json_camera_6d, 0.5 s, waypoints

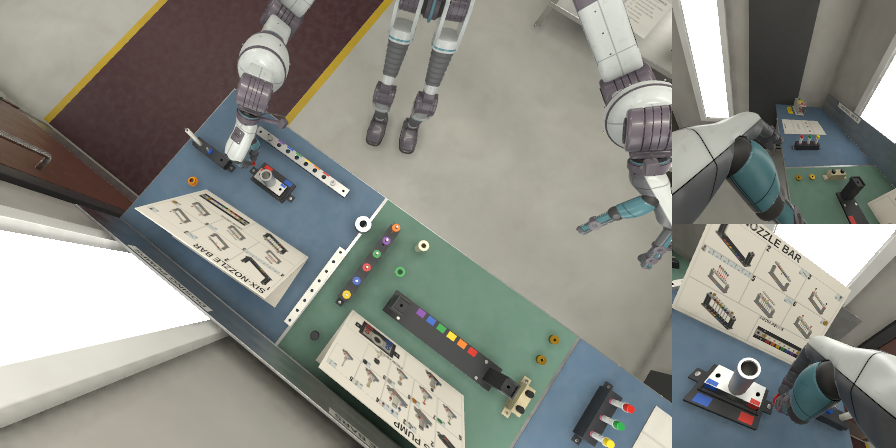R -272 -203 1127, 2 18 98, -68 72 -12, 0, tips 22 47 153, 24 70 155, 9 56 79. L 612 43 773, -30 69 66, -87 -48 11, 119, tips 21 14 152, 30 -130 154, 6 -130 154. Base. Camera 2014, -1 -18 -98
{"right": {"position": [-0.272, -0.203, 1.127], "rotation": [0.735, 0.664, -0.135, -0.678, 0.725, -0.123], "gripper": 0.000, "thumb": [0.022, 0.047, 0.153], "index": [0.024, 0.070, 0.155], "middle": [0.009, 0.056, 0.079]}, "left": {"position": [0.612, 0.043, 0.773], "rotation": [-0.391, 0.539, -0.746, -0.869, -0.483, 0.106], "gripper": 0.119, "thumb": [0.021, 0.014, 0.152], "index": [0.030, -0.130, 0.154], "middle": [0.006, -0.130, 0.154]}, "base": [0.000, 0.000, 0.000]}

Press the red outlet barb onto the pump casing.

{"right": {"position": [-0.258, -0.180, 1.131], "rotation": [0.735, 0.664, -0.135, -0.678, 0.725, -0.123], "gripper": 0.000, "thumb": [0.022, 0.056, 0.150], "index": [0.026, 0.061, 0.152], "middle": [0.009, 0.055, 0.079]}, "left": {"position": [0.612, 0.044, 0.773], "rotation": [-0.391, 0.539, -0.746, -0.869, -0.483, 0.106], "gripper": 0.119, "thumb": [0.021, 0.014, 0.151], "index": [0.030, -0.130, 0.154], "middle": [0.006, -0.130, 0.154]}, "base": [0.000, 0.000, 0.000]}
